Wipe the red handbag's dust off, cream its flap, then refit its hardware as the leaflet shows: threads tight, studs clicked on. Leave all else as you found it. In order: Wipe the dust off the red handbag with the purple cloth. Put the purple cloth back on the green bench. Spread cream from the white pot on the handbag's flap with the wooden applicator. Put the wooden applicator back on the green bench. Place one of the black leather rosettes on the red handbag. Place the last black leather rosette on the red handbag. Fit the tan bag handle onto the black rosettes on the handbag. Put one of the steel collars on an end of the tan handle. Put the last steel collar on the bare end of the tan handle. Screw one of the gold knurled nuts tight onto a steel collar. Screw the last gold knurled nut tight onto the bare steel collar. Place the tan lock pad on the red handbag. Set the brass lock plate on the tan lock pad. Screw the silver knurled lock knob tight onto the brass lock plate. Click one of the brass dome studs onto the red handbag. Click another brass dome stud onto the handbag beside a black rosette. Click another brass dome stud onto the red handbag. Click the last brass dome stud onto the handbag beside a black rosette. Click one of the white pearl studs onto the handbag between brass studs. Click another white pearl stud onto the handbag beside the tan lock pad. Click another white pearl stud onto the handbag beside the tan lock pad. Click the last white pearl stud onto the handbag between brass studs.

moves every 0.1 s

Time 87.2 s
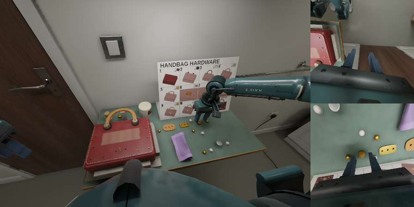C543 R558613341500600501402500480036e614535296 L401580282500600500400500498039e366537217 E490543

hold
hold
hold
R499507500499500500500
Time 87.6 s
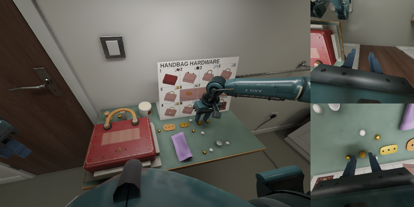C543 R558613341500600501402500481036e614535296 L401580282500600500400500498039e366537217 E490543

R499514500
R500516499
R500512500
R500507500
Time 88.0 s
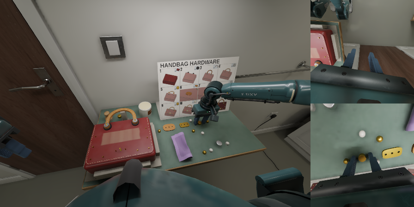C543 R558619341500600500402500480036e613537297 L401580282500600500400500498039e366537217 E490543

hold
hold
R500501500500500500464
hold
hold
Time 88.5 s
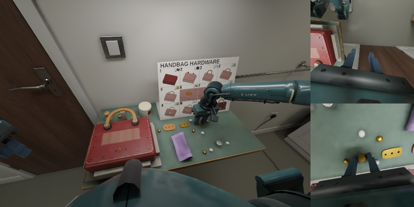C543 R557619341500600500402500480026e613537298 L401580282500600500400500498039e366537217 E490543

hold
hold
hold
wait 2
R497488499
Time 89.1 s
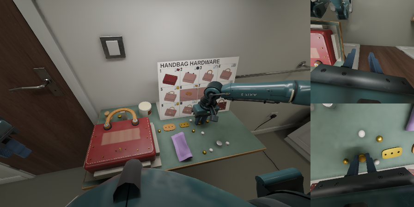C543 R558619341500600500402500480021e613537298 L401580282500600500400500498039e366537217 E490543

R492476498
R483471497500495500500
R475474496500489500500 L500500500
R468479495500485500500e484487515
